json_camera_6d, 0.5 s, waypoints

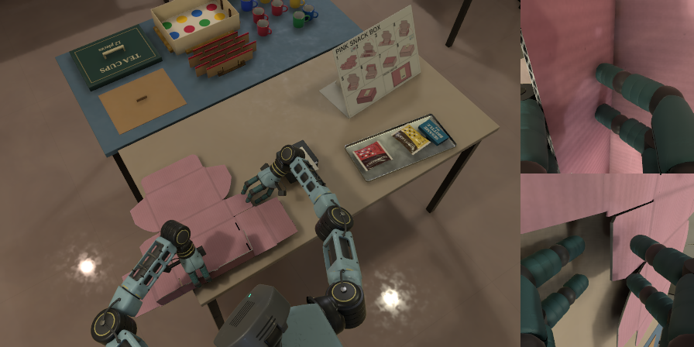R -33 82 1627, -65 65 40, -61 -12 -78, 34, tips 19 -25 131, 19 26 131, -19 25 131, -19 -25 131. L -188 340 1463, 28 74 61, -38 -49 78, 0, tips 19 -2 128, 19 -16 129, -19 -17 129, -19 -3 125. Base. Camera 2224, -2 -52 -85
{"right": {"position": [-0.033, 0.082, 1.627], "rotation": [0.458, 0.752, -0.473, -0.609, -0.123, -0.784], "gripper": 0.034, "thumb": [0.019, -0.025, 0.131], "index": [0.019, 0.026, 0.131], "middle": [-0.019, 0.025, 0.131], "ring": [-0.019, -0.025, 0.131]}, "left": {"position": [-0.188, 0.340, 1.463], "rotation": [-0.881, 0.452, -0.144, -0.382, -0.495, 0.781], "gripper": 0.000, "thumb": [0.019, -0.002, 0.128], "index": [0.019, -0.016, 0.129], "middle": [-0.019, -0.017, 0.129], "ring": [-0.019, -0.003, 0.125]}, "base": [0.000, 0.000, 0.000]}

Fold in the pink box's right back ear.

{"right": {"position": [-0.052, 0.094, 1.621], "rotation": [0.458, 0.752, -0.474, -0.609, -0.123, -0.784], "gripper": 0.034, "thumb": [0.019, -0.025, 0.131], "index": [0.019, 0.026, 0.131], "middle": [-0.019, 0.025, 0.131], "ring": [-0.019, -0.024, 0.131]}, "left": {"position": [-0.188, 0.341, 1.463], "rotation": [-0.880, 0.454, -0.140, -0.378, -0.492, 0.784], "gripper": 0.000, "thumb": [0.019, -0.017, 0.118], "index": [0.020, 0.012, 0.114], "middle": [-0.018, 0.004, 0.120], "ring": [-0.019, -0.023, 0.110]}, "base": [0.000, 0.000, 0.000]}
